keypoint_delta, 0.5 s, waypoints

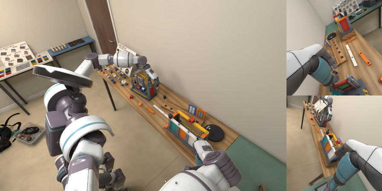R 182 721 295, 0 100 0, 13 0 99, 119, tips 21 -14 152, 30 130 154, 6 130 154. L 0 894 1078, 3 100 -2, -75 3 66, 21, tips 21 -37 154, 30 -79 154, 6 -79 155. Camera 1065, -7 68 73, 99 11 0

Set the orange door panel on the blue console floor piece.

R501501500500500500500500500t500500500i500500500m500500500 L631501391488500484517499526t500500500i500500500m500500500
